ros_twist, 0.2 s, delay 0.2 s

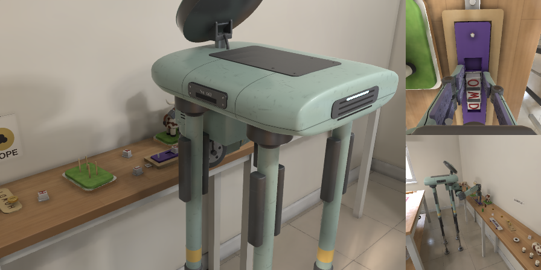R 511 -170 904, 1 1 -100, -100 2 -1, 32. Base. Camera -626 729 1554, 70 -60 -40, -65 -76 0

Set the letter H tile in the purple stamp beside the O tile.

twist: {linear: {x: 0.005, y: 0.032, z: 0.142}, angular: {x: 0.00, y: 0.00, z: 0.04}}
gripper: {position: 0.046}
cmd_vel: {linear: {x: 0.000, y: 0.000}, angular: {z: 0.00}}
